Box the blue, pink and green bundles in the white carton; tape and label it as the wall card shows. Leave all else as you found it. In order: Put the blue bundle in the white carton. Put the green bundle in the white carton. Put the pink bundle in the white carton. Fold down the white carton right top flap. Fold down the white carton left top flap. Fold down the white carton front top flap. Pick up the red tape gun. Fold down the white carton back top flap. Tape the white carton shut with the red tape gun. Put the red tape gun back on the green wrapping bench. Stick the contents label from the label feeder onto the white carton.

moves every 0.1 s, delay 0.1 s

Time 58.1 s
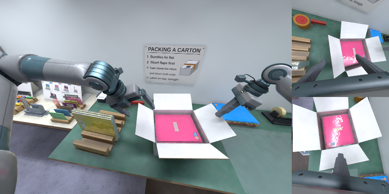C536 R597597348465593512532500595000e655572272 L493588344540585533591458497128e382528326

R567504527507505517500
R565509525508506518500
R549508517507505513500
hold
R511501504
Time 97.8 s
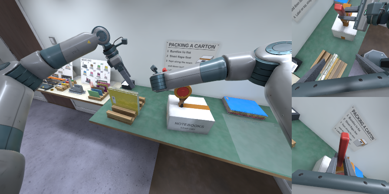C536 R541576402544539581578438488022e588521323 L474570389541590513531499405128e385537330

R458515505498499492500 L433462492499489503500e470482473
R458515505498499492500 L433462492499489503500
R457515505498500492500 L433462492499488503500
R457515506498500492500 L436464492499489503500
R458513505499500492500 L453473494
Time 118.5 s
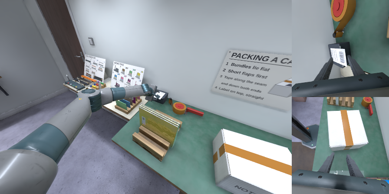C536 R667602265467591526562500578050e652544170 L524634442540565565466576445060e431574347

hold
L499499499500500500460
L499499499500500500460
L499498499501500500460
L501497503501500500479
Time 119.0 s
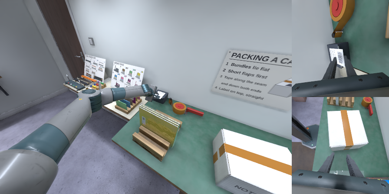C536 R667602265467591526562500578050e653544171 L524635442540565565466576444021e431574347

L501499500
L501492501500500500500
L502483503
L504471505
L505460507
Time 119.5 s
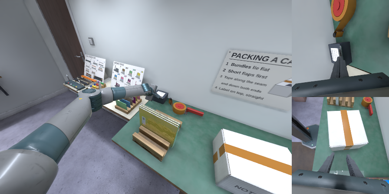C536 R667602265467591526562500578050e653544170 L524633442540565565466576445000e432573347

L505456506
L504449506
L505447501500501500500
L509449493500503500500
L517457477500507500500
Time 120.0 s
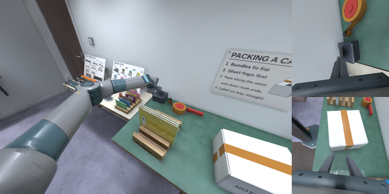C536 R667602265467591526562500578050e652544170 L527617445540564565466576445000e433564348

L524465462500510500500e494477501
L531472448500514500500
L536477438500516500500
L538480433500517500500
L539481431500518500500
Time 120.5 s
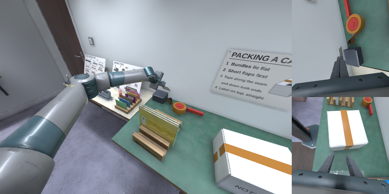C536 R667601265467591526562500578050e652543170 L536603432548564560459577450000e430555349

L539482430500518499500
L539482430499518499500
L539483429499519500500
L539484429499519500500
L539486429500519500500e514490501
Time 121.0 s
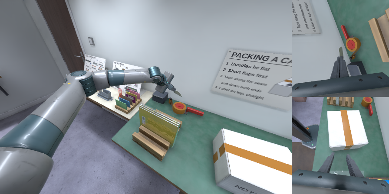C536 R667601265467591526562500578050e653543170 L552596406560564547449577461000e430551349

L539489428500518500500e517492501
L539492428500518500500e521493501
L539495427499518500500e524496501
L539495428499518500500e527498501
Re501501501 L539495427499519500500e529498500
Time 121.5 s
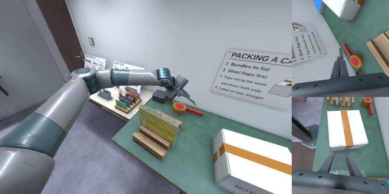C536 R667602265467591526562500578050e652544171 L567593380570564532441576474000e436549349

L538496427500519500500e531497499
Re501505502 L538497427500518500500e534498499
L538496427500518499500e535499498
L538494428500518499500e538498497
L537496427500518500500e542498495
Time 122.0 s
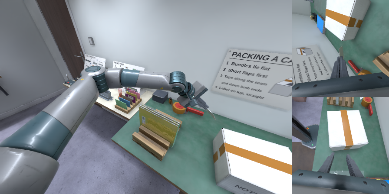C536 R667601266467591526562500578050e652544171 L583591353575565514436576489000e447547349

L537496427500518500500e543500494
L537496427500518500500e545498492
L537496427499518500500
L536496427499518500500
L536495427500518500500
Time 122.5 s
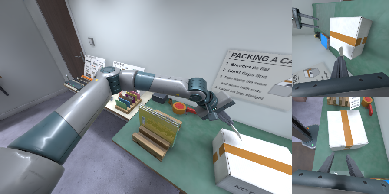C536 R667602266467591526562500578050e652544171 L598590326576565496435576504000e463547347

L536495427500518499500
L536495427500518499500
L536495427500518499500
L534495431500517500500
L524496449500513500500
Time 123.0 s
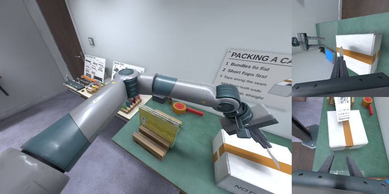C536 R666602266467591526562500578050e652544171 L613589299573565478438576519000e482547341

L513497469
L504498487
hold
hold
hold
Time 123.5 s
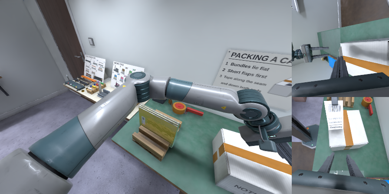C536 R666602266467591526562500578050e652544171 L619588286570565470441576526000e492548337

hold
hold
hold
hold
L499500499
hold
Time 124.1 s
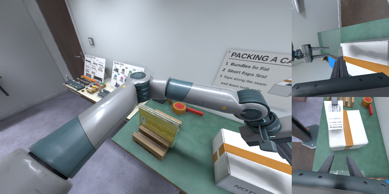C536 R666602266467591526562500578050e652544171 L619588286570565470441576525000e492548337

hold
L497514504
L495527509500501500500
L494537510
L494538507
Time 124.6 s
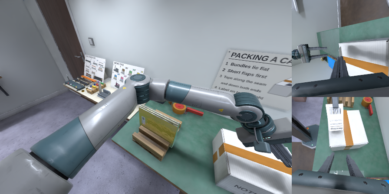C536 R666602266467591526562500578050e652544171 L619593288570565470441576526000e492550337

L492536504
R496500500500500500460 L489532503
R478505508500500500460 L487528504
R458510518500500500460 L486526505e490514504
R441515526500500500483 L487524505
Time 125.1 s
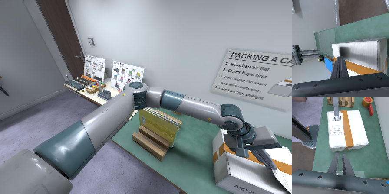C536 R664603267467591526562500578010e652544171 L616606290570565469441576526000e488560339

R433517530 L488523504
R431518531501500500500e509503516 L490521503
R432519530e511504519 L492520502
R440522526e512506522 L495513501
R451524520 L497507500
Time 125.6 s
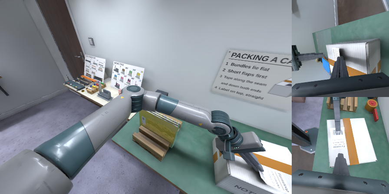C536 R640610278467591526562500578000e654544175 L612615292570565469441576526000e485565340

R466526513
R478526508 L498500499500500500520
R488519504 L500496498
L503493497
L503493497
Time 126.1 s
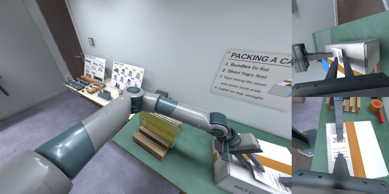C536 R629620283467591526562500578000e658545181 L612617292570564469441576526020e484566340

hold
hold
hold
hold
hold
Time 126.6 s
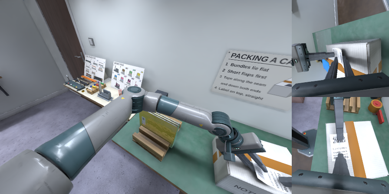C536 R629620283467591527562500578000e658545181 L613615291570565469441576526020e486566340

R498501500 L488497504
R498500500 L476494510500500500540
L466484515
R496500501 L461473516
R489500504 L459463517
R481500507 L460452517
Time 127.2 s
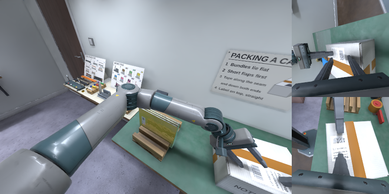C536 R629619283467590527562500578000e658545181 L605612295570565469441576526060e477563343

R474500510 L460446517
R471500512 L460443516
R469500513 L460443516
R469500513 L462445515e463468506
R468500514 L471459511
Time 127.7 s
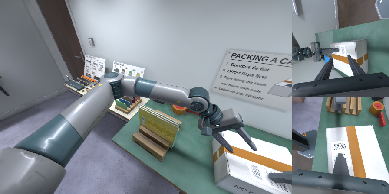C536 R621619286467591526562500578000e660546186 L590593301570564470441576526060e462552348

R471496512500500501540
R486480506500500500540
R505461497500500500540
R525449487501500500520
R538446480e488497470
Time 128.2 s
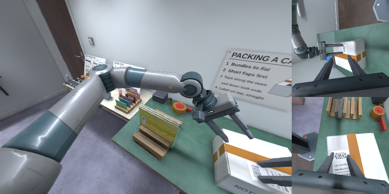C536 R613615289467591526562500578055e662547191 L584582304570565469441576526060e455545348

R546448476e487499469
R549450476
R551451476
R549453476
R536465481
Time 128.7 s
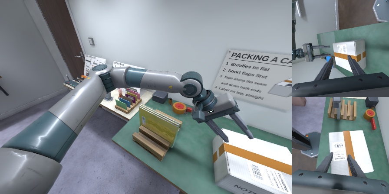C536 R630595282467590527562499578061e657546180 L584582304570565469441576526060e455545348

R521479488
hold
R502496498
hold
hold
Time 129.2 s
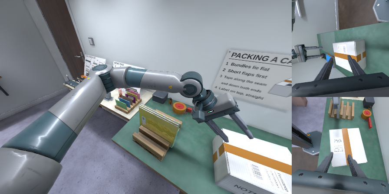C536 R640587278467590527562500578061e656545177 L583582304570565469441576526060e455545348

hold
hold
R499500499
hold
hold
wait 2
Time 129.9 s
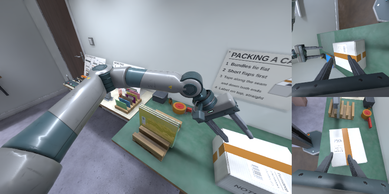C536 R640587278467590527562500578061e656545177 L583582304570565469441576526060e455545348

hold
hold
hold
hold
hold
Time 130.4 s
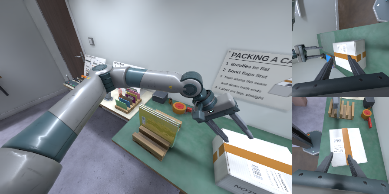C536 R640587278467590527562500578061e656545177 L583582304570565469441576526060e455545348

hold
hold
hold
hold
hold
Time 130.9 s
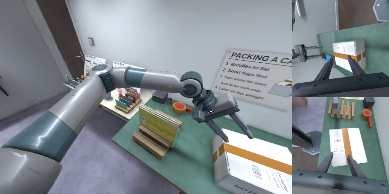C536 R640587278467590527562500578061e656545177 L583582304570565469441576526060e455545348

done
